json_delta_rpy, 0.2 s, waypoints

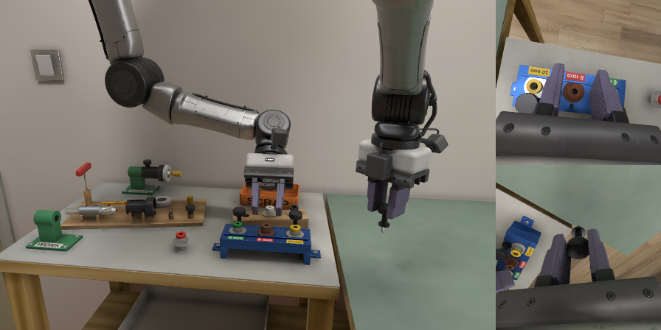R 541 -103 144, 0 0 -100, 49 -87 0, 24. L 362 2 105, -19 -73 -66, -97 25 0, 34. Base. Camera 246 -599 385, 12 94 -31, 99 -13 0

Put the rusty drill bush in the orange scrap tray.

{"right": {"position": {"x": -0.1, "y": 0.5, "z": 0.6}, "grip": 0.15}, "left": {"position": {"x": 0.0, "y": 0.2, "z": -21.7}, "rotation": {"roll": 0.2, "pitch": -0.1, "yaw": 0.2}}, "base": {"forward": -0.5, "left": 0.1, "turn_left": 0.0}}
